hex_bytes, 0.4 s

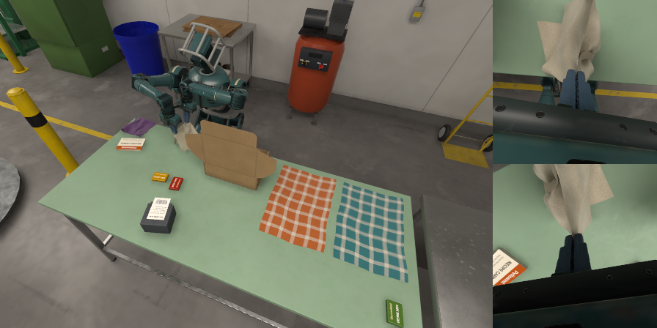R -383 895 1060, 4 100 6, 89 -1 -46, 2. L -332 895 1160, -11 97 -21, -88 0 47, 2. Base. Camera 1857, 2 74 68, 100 -2 0

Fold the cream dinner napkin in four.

77175E6407B1841AD0FFF93B7666937677DEAB6FF0800800800
